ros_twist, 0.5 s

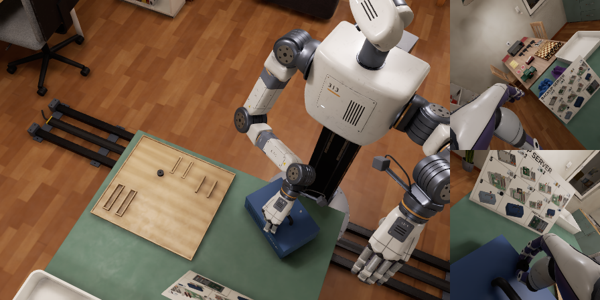R 413 10 113, 5 0 -100, 100 -5 5, 16, tips 16 32 124, 24 63 125, 6 65 126, -10 41 57, -21 40 52. L 522 262 602, 0 0 -100, -100 0 0, 96, tips 15 12 123, 21 -106 124, 4 -106 125, -13 -107 122, -28 -104 102. Base. Camera 954 171 1487, -42 -30 -86, -62 79 3

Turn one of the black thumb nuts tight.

right_twist: {linear: {x: 0.001, y: -0.003, z: 0.000}, angular: {x: -0.02, y: 0.01, z: 1.03}}
right_gripper: {position: 0.027}
right_thumb: {thumb_x: -0.002, thumb_y: -0.046, thumb_z: 0.013}
right_index: {index_x: 0.005, index_y: 0.028, index_z: 0.006}
right_middle: {middle_x: 0.002, middle_y: 0.038, middle_z: 0.009}
right_ring: {ring_x: 0.000, ring_y: 0.000, ring_z: 0.002}
right_little: {little_x: 0.000, little_y: -0.001, little_z: 0.003}
left_twist: {linear: {x: 0.000, y: 0.000, z: 0.000}, angular: {x: 0.00, y: 0.00, z: 0.00}}
left_gripper: {position: 0.096}
left_thumb: {thumb_x: 0.000, thumb_y: 0.000, thumb_z: 0.000}
left_index: {index_x: 0.000, index_y: 0.000, index_z: 0.000}
left_middle: {middle_x: 0.000, middle_y: 0.000, middle_z: 0.000}
left_ring: {ring_x: 0.000, ring_y: 0.000, ring_z: 0.000}
left_little: {little_x: 0.000, little_y: 0.000, little_z: 0.000}
cmd_vel: {linear: {x: 0.000, y: 0.000}, angular: {z: 0.000}}
